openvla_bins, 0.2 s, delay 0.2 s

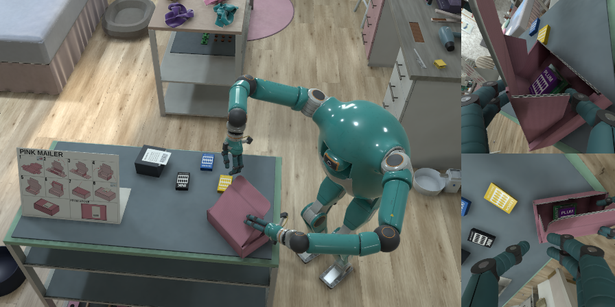R -1 58 1843, -11 81 58, 55 54 -64, 24, tips 0 -21 146, 12 21 147, -12 20 147. L 99 275 1808, -60 -15 78, 66 46 60, 78, tips 0 48 145, 12 -47 147, -12 -47 147. Base. Camera 2467, 0 -68 -73

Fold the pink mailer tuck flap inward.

152 157 110 136 124 124 50 128 128 128 128 128 128 128 128 128 128 128 128 128 128 128 170 128 128 128 128 128 128 128 128 128 128 128 128
